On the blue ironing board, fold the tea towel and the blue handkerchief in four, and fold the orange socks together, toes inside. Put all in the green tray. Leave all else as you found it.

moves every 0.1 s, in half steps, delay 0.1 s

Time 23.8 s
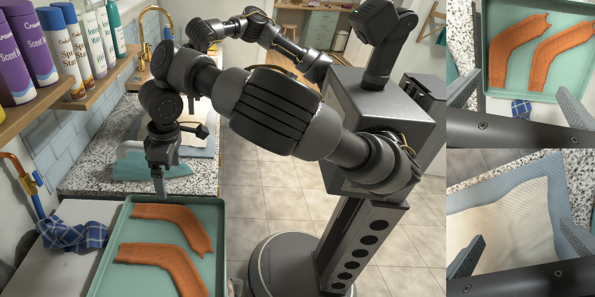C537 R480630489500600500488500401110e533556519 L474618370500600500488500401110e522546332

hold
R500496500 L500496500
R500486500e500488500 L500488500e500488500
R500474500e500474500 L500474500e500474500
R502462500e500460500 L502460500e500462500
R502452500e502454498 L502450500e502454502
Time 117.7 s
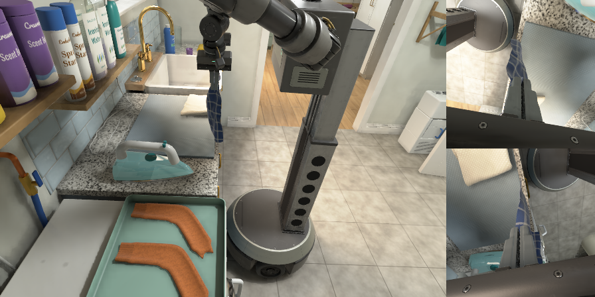C537 R501601525500598483600500499002e499510595 L500601468502599517400502501002e500512397

R457568505500500504500 L458568497496500504500
R437572503501500506500 L438572499495500508500
R427572502501500508500 L430574500495498510500
R423572502499500508500e481556492 L426574500495498510500
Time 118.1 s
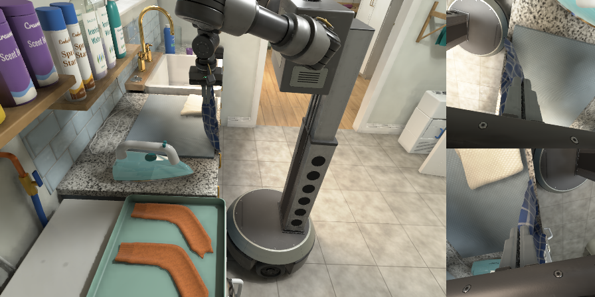C537 R492615525498598483600502499002e494521594 L491615467500599514400500502002e494521401

R423574502499502508500 L424574498493500509500
R423574502499502508500 L424572500493500509500
R423574502499500508500 L423574502493498509500e472550533
R423572502501500508500 L423574502493498509500e476544534
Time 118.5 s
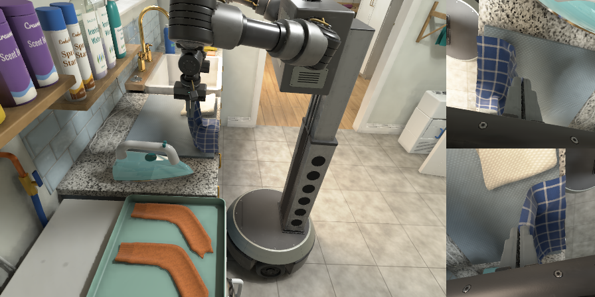C537 R476630525493598483600506498002e490533592 L476630467495599510400495501002e487532406

R423574502501500510500 L423574502493500509500
R423572502499502510500 L424572500495500510500
R423570502499502508500e492554479 L424572500495500510500
R423572502499502508500e491552469 L424574500493498509500
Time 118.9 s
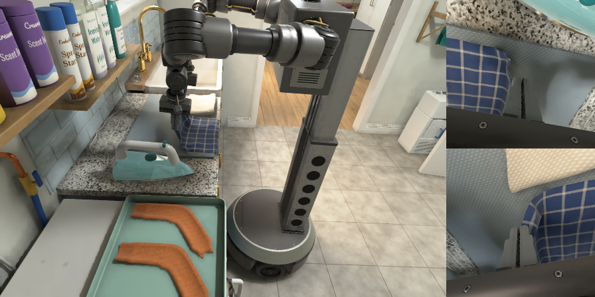C537 R461645526488598483599511498002e487545589 L461645467490599505401490501002e483542413

R424572500501500508500 L423572502493498509500
R425564502501500510500 L425564502495498510500
R430558500499500510500 L429558502497500510500e492556535
R428538500499502510500 L430538500499500510500e495548526
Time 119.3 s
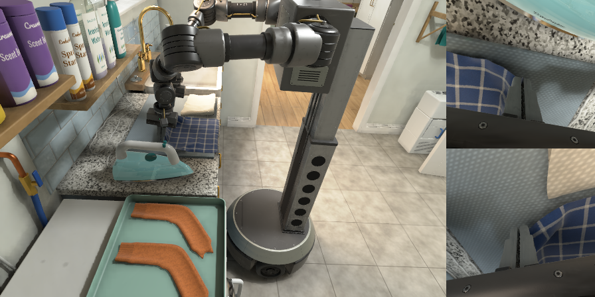C537 R446659526484597483599516498002e486556582 L446659467484599501401484501002e479553422

R428522500499502510500 L430522500499500510500e498538522
R432510499501502510500 L434512501499500510500
R444508500501500510500 L443510502499500510500
R466504498 L464504502
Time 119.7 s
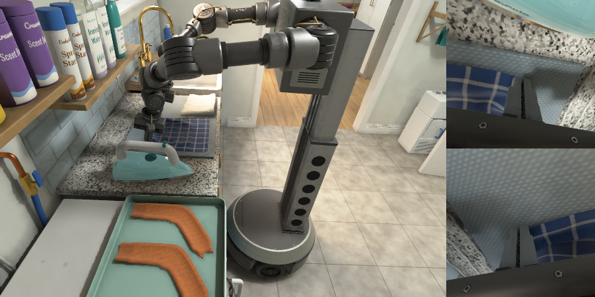C537 R432664526478596483598522497002e486564575 L432665467479598500402479502002e479561427

L486500500502500504500
hold
hold
R500498500
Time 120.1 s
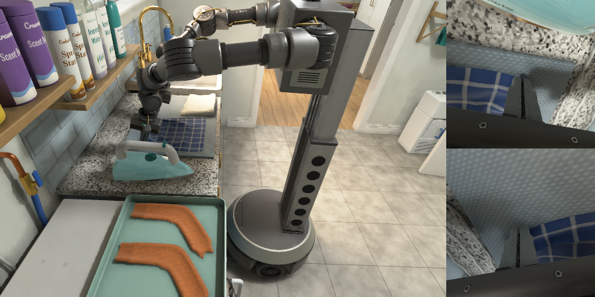C537 R429664526476596483597524497002e486565572 L429665467476597500403476502002e479562429

hold
hold
hold
R498498500500500500521 L496496502500500500521
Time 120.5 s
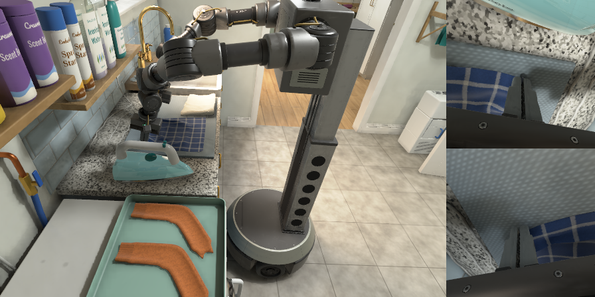C537 R429664526476596483597524497002e486565572 L429665467476597500403476501002e479562429

R496496500 L494492503500500500528
R492488501 L488482503500500502500
R490476503500502504500 L488472503500502504500
R500454502500502516500 L496454502494514515500
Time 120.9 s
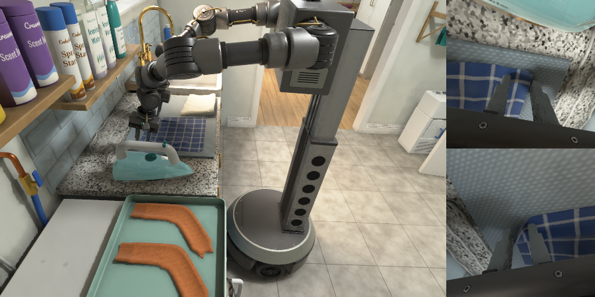C537 R428663526476596483597524497023e486565572 L427663468476597500403476502030e478562430

R522436502500502522514e496440556 L512442501489530525500
R564438507500500504500 L524448501484552518500
R597456511498498478500 L530468499477568506500
R609470512498496460500 L528484499472576495500e500474498
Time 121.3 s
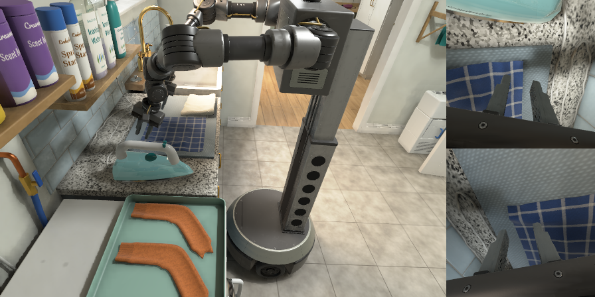C537 R435652527470594483595530496037e486555581 L430653468464593500411466529030e479553424

R605478511499496456507 L526492499471578491500e500486498
R584484509500498462500 L524492501473578489500e501496494
R562490507501498472500 L526492499475578489500e500496496
R536494504500498484500 L528492499477578489500e500492498
